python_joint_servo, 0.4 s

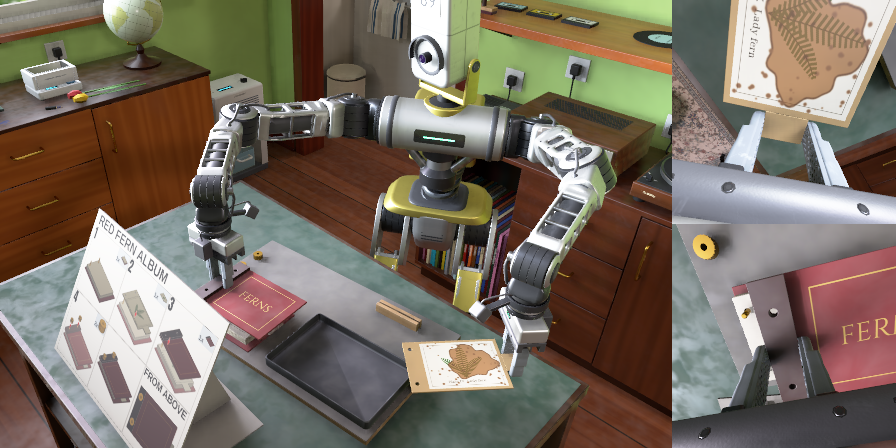R joints 102 50 -103 68 -81 90 -141, 533 -375 922, -1 0 -100, 39 92 0, 29. L joints 107 18 -124 46 -58 82 -50, 603 212 926, 0 0 -100, -95 -33 0, 39. Torso joints 340. Base. Camera 1417 113 1718, -80 -22 -56, -27 96 1
right.servo_j([1.777, 0.876, -1.799, 1.181, -1.419, 1.563, -2.455])
right.gripper.move(0.029)
left.servo_j([1.861, 0.311, -2.165, 0.800, -1.019, 1.428, -0.874])
left.gripper.move(0.039)
torso.move(0.340)
base.move(0.000, 0.000, 0.000)

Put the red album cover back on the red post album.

right.servo_j([1.773, 0.869, -1.798, 1.166, -1.423, 1.557, -2.463])
right.gripper.move(0.020)
left.gripper.move(0.030)
